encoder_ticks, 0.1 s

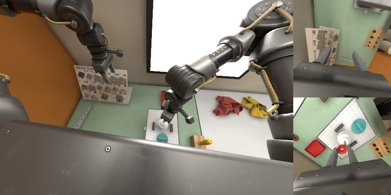R joints 102 2 -110 136 -68 -5 -24, 314 -73 1097, 0 0 -100, -90 43 0, 28. L joints 120 37 -116 121 -72 16 -101, 459 261 1207, 0 0 -100, -100 2 0, 67. Torso joints 920. Base. Camera 116 11 1600, 51 7 -86, 15 -99 0
3206,2073,798,3600,1272,1987,1780,28,3409,2471,727,3420,1233,2235,903,67,920,0,0,2048

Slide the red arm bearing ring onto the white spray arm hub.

3178,2048,786,3590,1269,1960,1793,0,3408,2469,727,3418,1233,2236,903,67,919,0,0,2048
